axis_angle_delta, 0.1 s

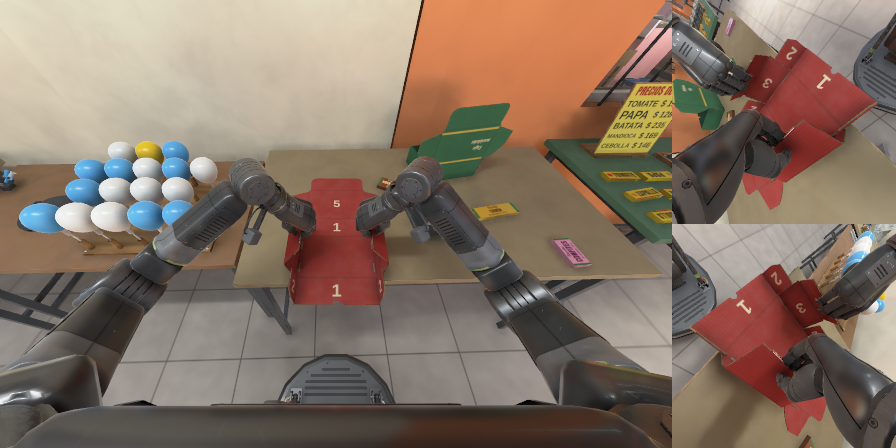R 445 -110 140, 26 -26 -93, -1 96 -27, 0, tips 16 45 121, 21 57 124, 4 59 125, -12 61 122, -28 61 110. L 445 108 138, 27 25 -93, 0 96 26, 0, tips 16 -45 121, 21 -57 124, 4 -59 125, -12 -61 123, -28 -61 109. Base. Head 0 50. Camera 78 0 633, 63 0 -78, 0 -100 0

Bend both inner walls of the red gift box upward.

right position: -0.1 -2.6 0.2; rotation: 0.95 0.02 -0.32 1.6; thumb: 0.0 0.2 -0.1; index: 0.0 -0.2 -0.1; middle: 0.0 -0.1 -0.1; ring: 0.0 -0.1 0.0; little: 0.0 -0.1 0.0
left position: 0.0 2.6 0.2; rotation: -0.81 0.43 0.40 1.2; thumb: 0.0 -0.2 0.0; index: 0.1 0.1 0.0; middle: 0.0 0.1 0.0; ring: 0.0 0.1 0.0; little: 0.0 0.1 0.0
base: 0.0 0.0 0.0
head: 0.1 -0.2
